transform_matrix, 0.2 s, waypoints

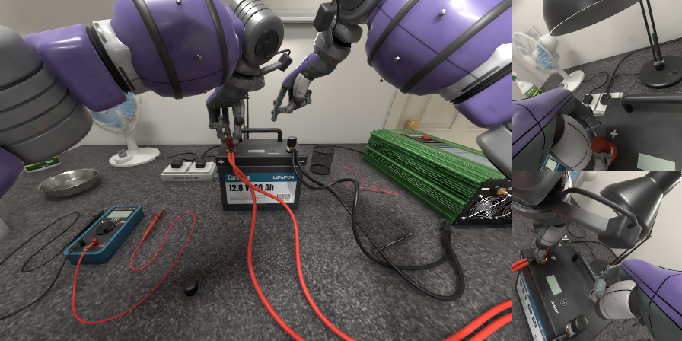R 617 -95 256, -3 -3 -100, 83 55 -4, 0, tips 33 78 94, 29 110 121, 5 41 64, -10 37 59. L 614 63 214, 0 0 -100, -72 -69 0, 20, tips 15 -29 124, 23 -64 126, 6 -64 126, -10 -40 66. Base. Head 0 29. Camera 202 0 347, 88 0 -48, 0 -100 0
right matrix: -0.550 0.835 -0.026 0.617 0.835 0.550 -0.025 -0.095 -0.007 -0.035 -0.999 0.256; gripper: 0.000; thumb: 0.033 0.078 0.094; index: 0.029 0.110 0.121; middle: 0.005 0.041 0.064; ring: -0.010 0.037 0.059
left matrix: 0.689 -0.725 -0.001 0.614 -0.725 -0.689 -0.001 0.063 0.000 0.001 -1.000 0.214; gripper: 0.020; thumb: 0.015 -0.029 0.124; index: 0.023 -0.064 0.126; middle: 0.006 -0.064 0.126; ring: -0.010 -0.040 0.066
base: 0.000 0.000 0.000
head: 0.000 0.498

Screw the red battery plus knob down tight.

right thumb: 0.033 0.078 0.095; index: 0.029 0.109 0.121; ring: -0.010 0.037 0.058
left matrix: 0.689 -0.725 -0.002 0.614 -0.725 -0.689 -0.001 0.063 -0.001 0.002 -1.000 0.214; gripper: 0.003; thumb: 0.016 -0.036 0.123; index: 0.023 -0.059 0.124; middle: 0.006 -0.060 0.124
